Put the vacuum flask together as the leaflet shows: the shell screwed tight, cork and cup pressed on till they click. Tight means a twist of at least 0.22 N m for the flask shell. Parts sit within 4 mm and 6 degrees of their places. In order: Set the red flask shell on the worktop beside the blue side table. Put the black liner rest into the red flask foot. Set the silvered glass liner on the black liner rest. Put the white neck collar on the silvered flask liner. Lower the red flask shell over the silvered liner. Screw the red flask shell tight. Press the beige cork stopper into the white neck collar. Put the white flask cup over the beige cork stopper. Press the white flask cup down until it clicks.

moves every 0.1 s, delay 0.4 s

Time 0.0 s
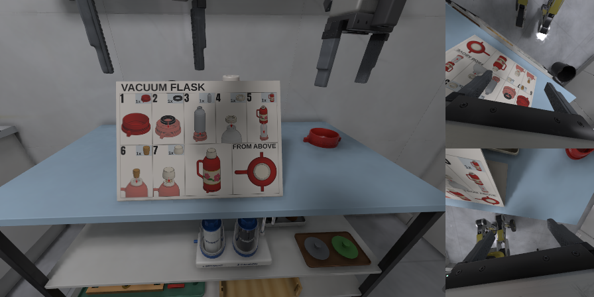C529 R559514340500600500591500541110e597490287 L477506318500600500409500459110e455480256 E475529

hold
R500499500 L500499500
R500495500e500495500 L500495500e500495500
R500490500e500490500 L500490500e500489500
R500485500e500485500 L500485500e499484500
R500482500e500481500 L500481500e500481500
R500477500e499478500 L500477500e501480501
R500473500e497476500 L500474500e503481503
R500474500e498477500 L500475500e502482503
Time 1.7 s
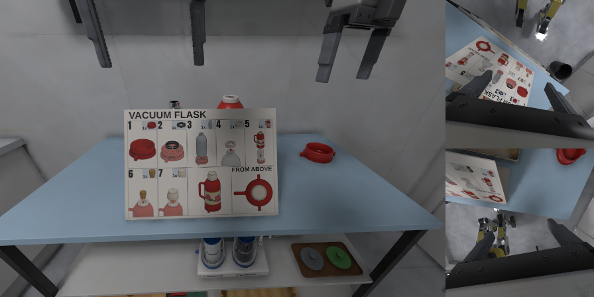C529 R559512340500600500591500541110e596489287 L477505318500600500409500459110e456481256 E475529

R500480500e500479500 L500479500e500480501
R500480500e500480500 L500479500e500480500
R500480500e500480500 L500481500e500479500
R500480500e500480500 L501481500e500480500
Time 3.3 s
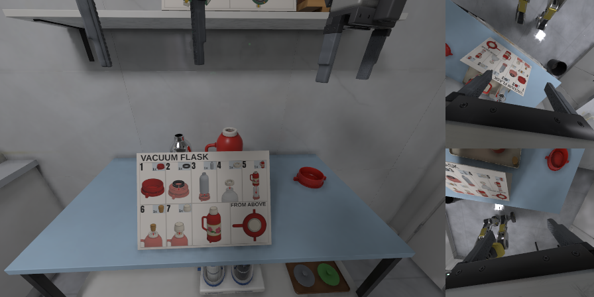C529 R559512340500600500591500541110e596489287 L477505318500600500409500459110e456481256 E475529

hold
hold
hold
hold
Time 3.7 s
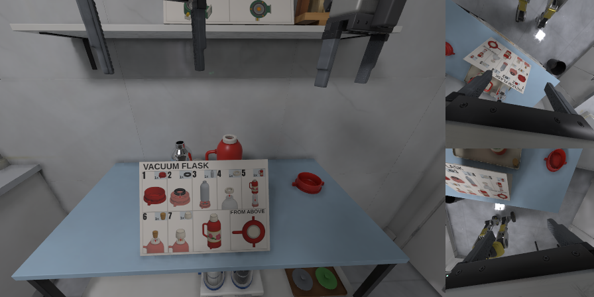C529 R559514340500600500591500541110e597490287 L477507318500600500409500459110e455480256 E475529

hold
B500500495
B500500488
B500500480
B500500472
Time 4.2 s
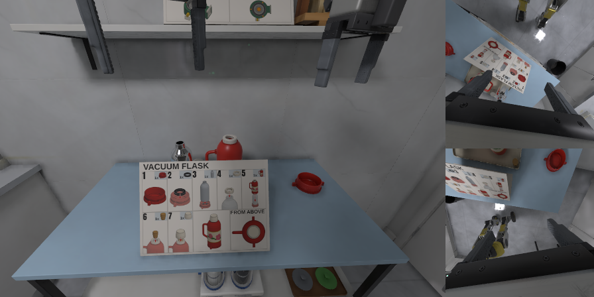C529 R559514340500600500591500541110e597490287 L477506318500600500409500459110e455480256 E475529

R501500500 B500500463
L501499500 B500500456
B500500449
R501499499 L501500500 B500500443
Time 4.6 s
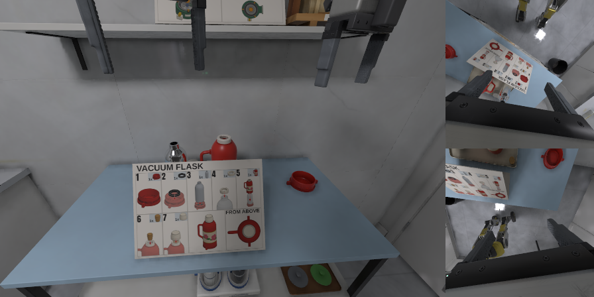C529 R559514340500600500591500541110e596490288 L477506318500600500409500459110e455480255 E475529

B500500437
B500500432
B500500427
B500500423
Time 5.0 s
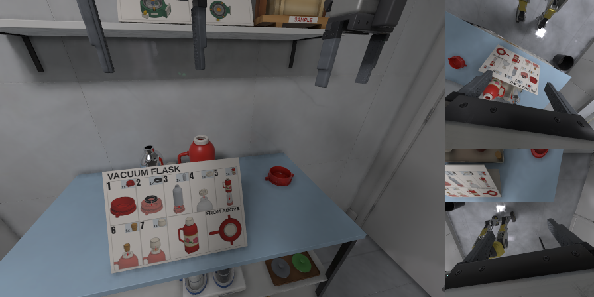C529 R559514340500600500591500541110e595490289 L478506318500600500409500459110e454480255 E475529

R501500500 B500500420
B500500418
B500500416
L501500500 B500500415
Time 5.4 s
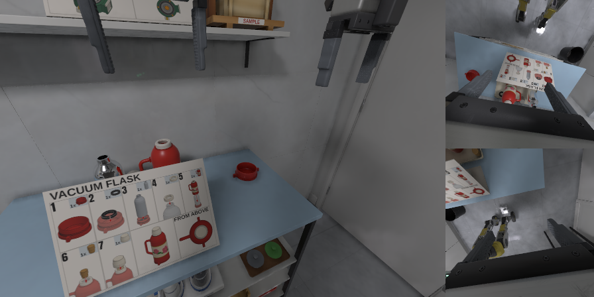C529 R559514340500600500591500541110e595490289 L478506318500600500409500459110e454480254 E475529

B500500415
B500500416
B500500417
B500500419
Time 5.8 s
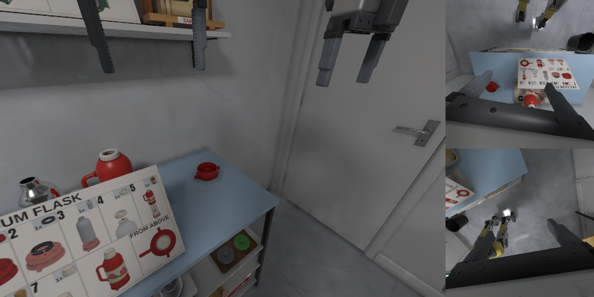C529 R559514340500600500591500541110e595490290 L478506318500600500409500459110e454480254 E475529

B500500423
B500500427
B500500432
R499500500 L499499500 B500500437
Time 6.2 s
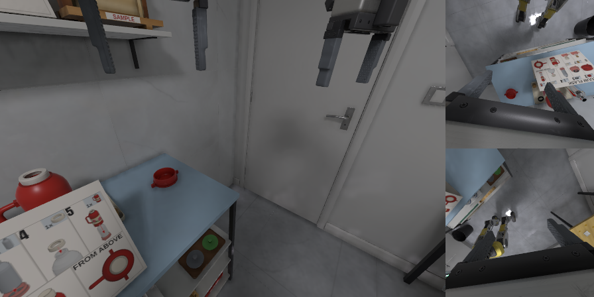C529 R559514340500600500591500541110e595490290 L478506318500600500409500459110e454480254 E475529

B500500443
L499500500 B500500449
B500500456
B500500463
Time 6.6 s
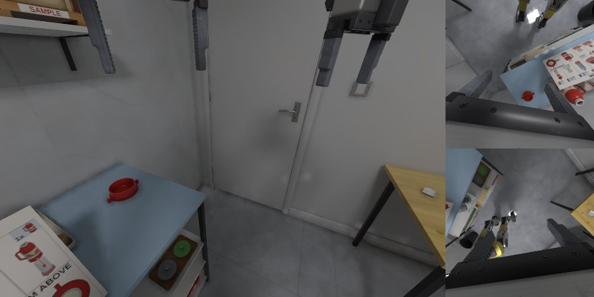C529 R559514340500600500591500541110e595490289 L478506318500600500409500459110e454480255 E475529

R499500500 B500500471
L499500500 B500500479
B500500487
R499500501
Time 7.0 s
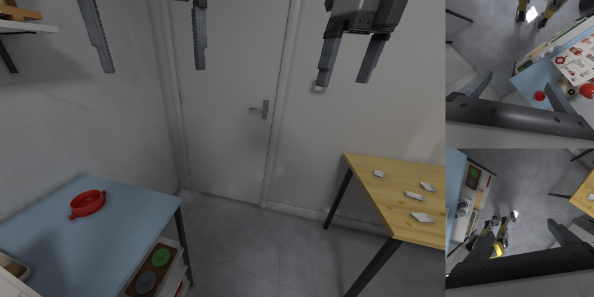C529 R559514340500600500591500541110e596490288 L478506318500600500409500459110e455480255 E475529

L499500500
hold
hold
hold
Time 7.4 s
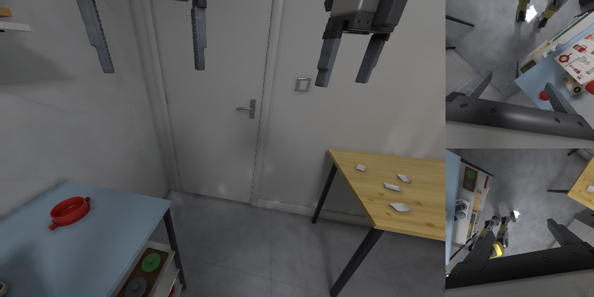C529 R559514340500600500591500541110e597490287 L477506318500600500409500459110e455480256 E475529

E503500
E520501
E550503
E584505
E610506
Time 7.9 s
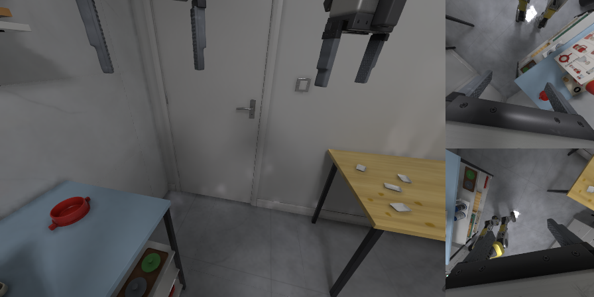C529 R559514340500600500591500541110e597490287 L477506318500600500409500459110e455480256 E475529

E620506
E611506
E584504
hold
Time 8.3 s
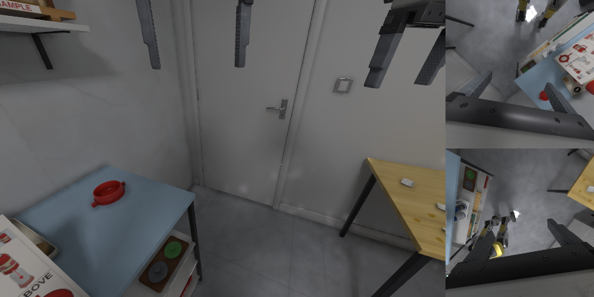C530 R582513324500600500598500520110e607490264 L497506321500600500402500480110e462480265 E488530

hold
hold
hold
hold
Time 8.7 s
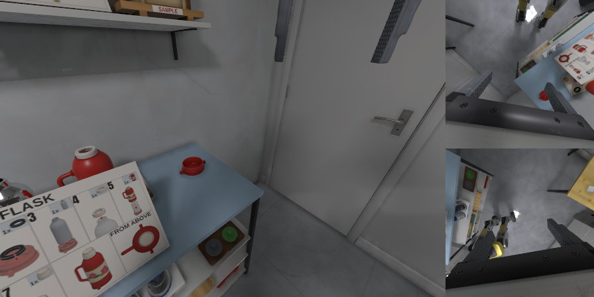C531 R614513280500600500597500476110e611489215 L537506313500600500403500524110e481479278 E514531

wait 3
Le498501504
hold
Le498502506
hold
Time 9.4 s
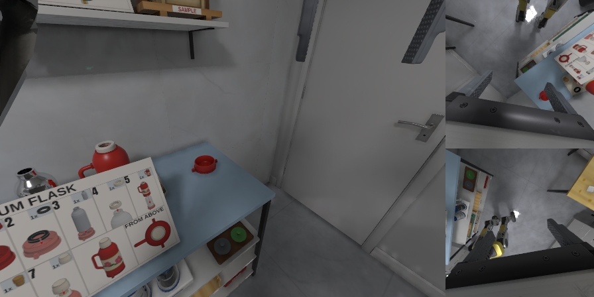C531 R616513275500600500596500472110e611489210 L540506311500600500404500528110e483479279 E516531

hold
hold
hold
B506500496
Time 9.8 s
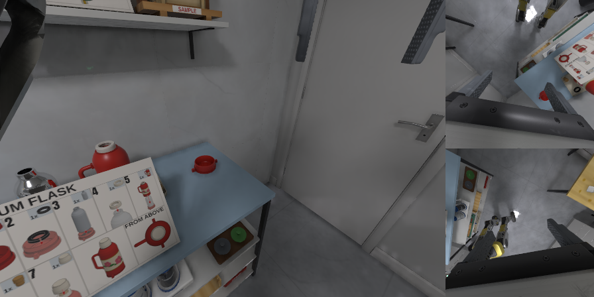C531 R616513275500600500596500472110e611489210 L540506311500600500404500528110e482480280 E516531

B517500488
B531499478
B543499469
R502501502 B553498462
B560498457
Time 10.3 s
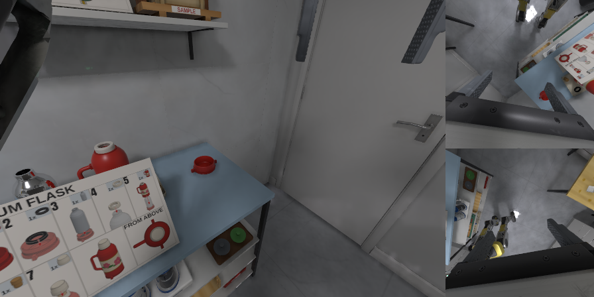C531 R616513275500600500596500472110e611489210 L540505311500600500404500528110e482480281 E516531

L501500500 B564497455
R501501500 B564497454
B561497455
B556498459
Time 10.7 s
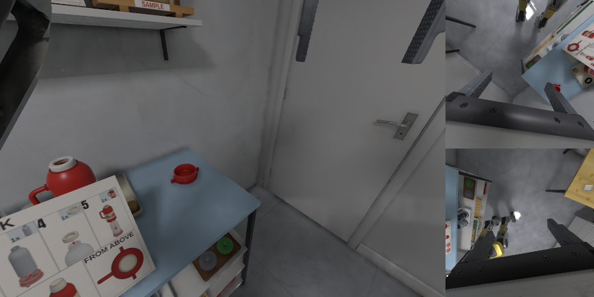C531 R617513275500600500596500472110e610489209 L540505311500600500404500528110e480480278 E516531

B549499465
B539499472
B526499481
R499499499 B512500491
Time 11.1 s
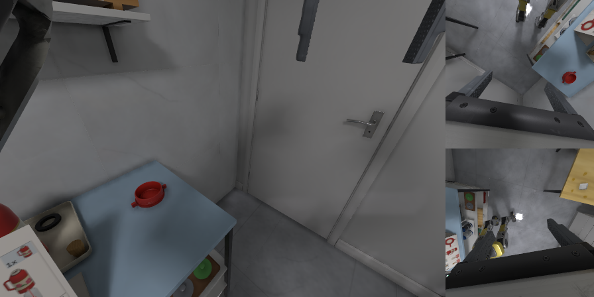C531 R617513274500600500596500472110e610490208 L541506311500600500404500528110e480480277 E516531

L499499498
hold
hold
hold
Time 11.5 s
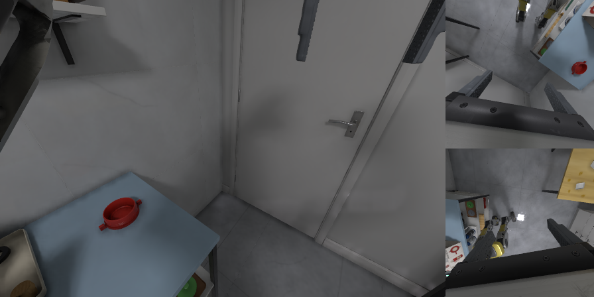C532 R617513274500600500596500472110e610489209 L541506311500600500404500528110e481480279 E516531

hold
hold
hold
hold
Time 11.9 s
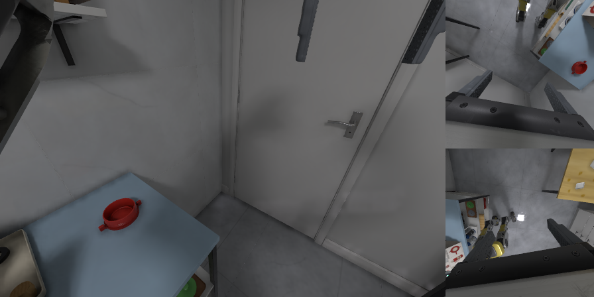C531 R616513275500600500596500472110e611489210 L541506311500600500404500528110e482480281 E516531

L498501502499499500500
L495502505498499500500
L492504509497498499500
L489505512496497499500
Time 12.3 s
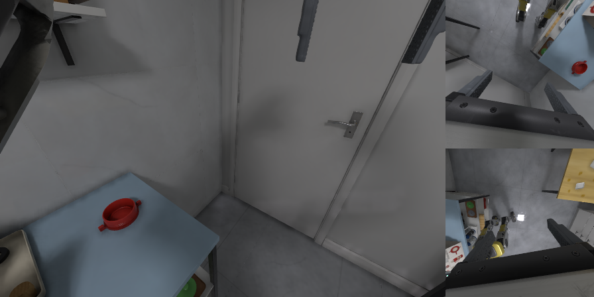C531 R616513275500600500596500472110e611489210 L541506311500600500404500528110e482480281 E516531

L486506514496496499500e485503517
L483508517495496499500e482505521
L480510520494496499500e479507522
L476513522493494499500e476508524
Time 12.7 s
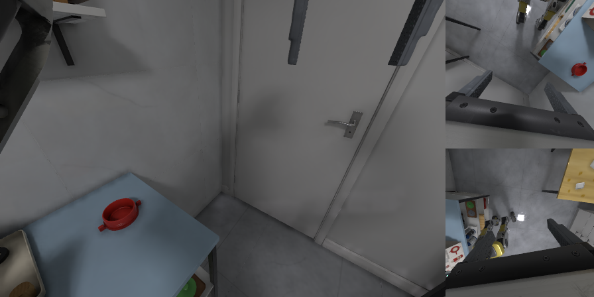C531 R616513275500600500596500472110e610489210 L538507314501600497403502526110e480480283 E516531

L473515523492494498500e472511526
L471518524492493498500e469514527
L468520525493492498500e467517527
L465523526493492498500e464521526
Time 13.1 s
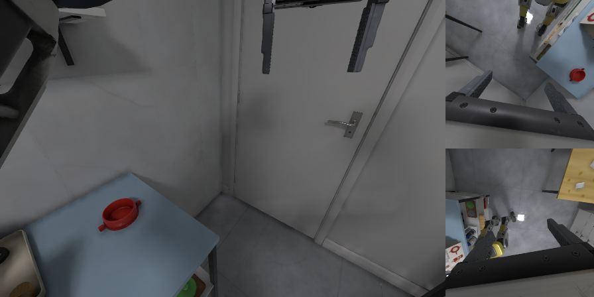C531 R616513275500600500596500472110e610489210 L531510322503599489402505520110e473482291 E516531

L461526526493491498500e461524525
L458528525493490498500e458528523
L455530524494489498500e455530519
L453532523495488498500e454533515
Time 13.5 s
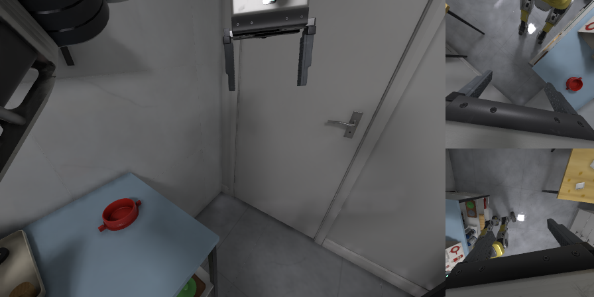C531 R616513275500600500596500472110e611489210 L518518332508597479401509508110e460488302 E516531

L450534521496487498500e452535510
L447536518497486499500e450536504
L444536515498485500500e450536498
L442535512499483501500e451536492
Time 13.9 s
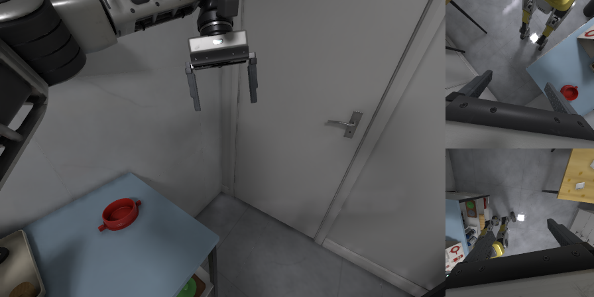C531 R616513275500600500596500472110e611489210 L500531343515595471401513492110e443499312 E516531

L439535509500482502500e452534486
L437534506501482503500e454533481
L435532502502481504500e456530476
L434529497503480506500e457525469
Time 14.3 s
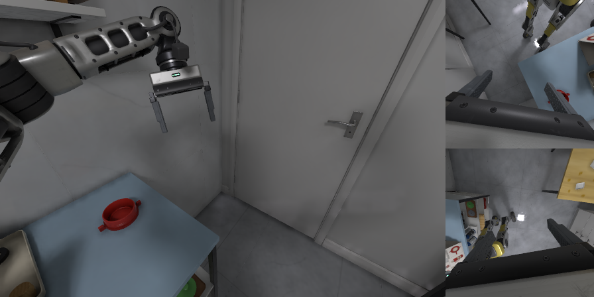C531 R616513275500600500596500472110e611489210 L477546350522593471405514470110e422514314 E516531

L434525493503480508500e462520467
L435521490504480509500e465516464
L436517487504481510500e468513462
L437513484505482511500e472506460
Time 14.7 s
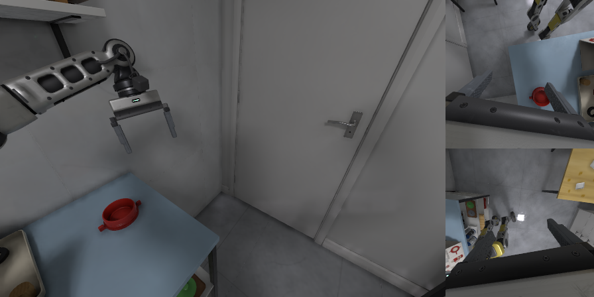C531 R616513275500600500596500472110e611489210 L450560352525595480417510445110e402529306 E516531

L440509481505482512500e476502460
L443504480505483512500
L447499479504484513500
L452496479504486513500
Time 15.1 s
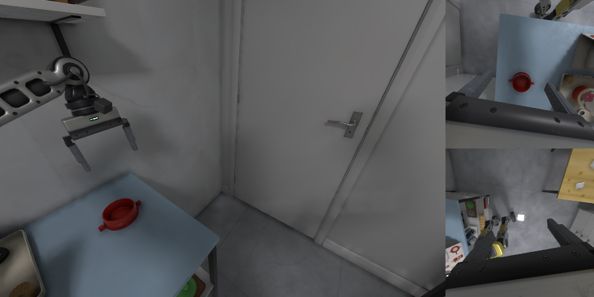C531 R616513275500600500596500472110e611489210 L422569348516598492435505424110e386536291 E516531

Re501500500 L457494479504487513500e490492469
L462492480504489512500e493489471
L468490481503491511500e495489475
L473490484503492509500e497492480
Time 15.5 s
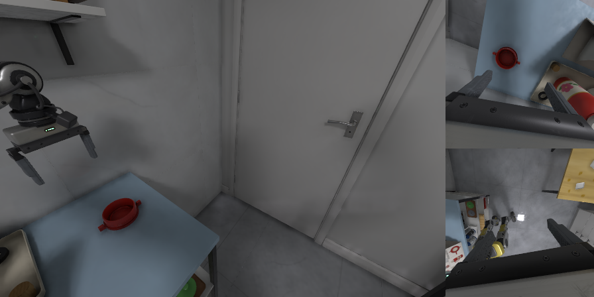C531 R616513275500600500596500472110e610489210 L398569339499600502455501411110e377536274 E516531

L478491487502493508500e498492483
L483493489502495507500
L488494492501496505500
L493496495501498503500
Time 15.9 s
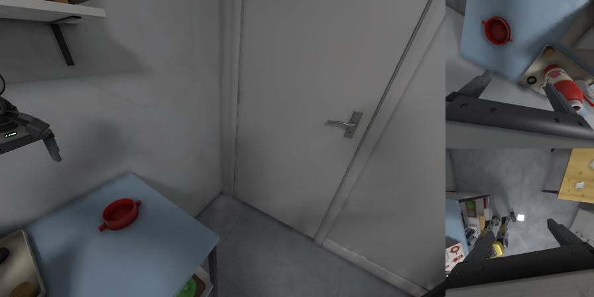C531 R616513275500600500596500472110e611490210 L383566331481598506470500405110e374533262 E516531

L497498498
hold
hold
L496497497500500500470
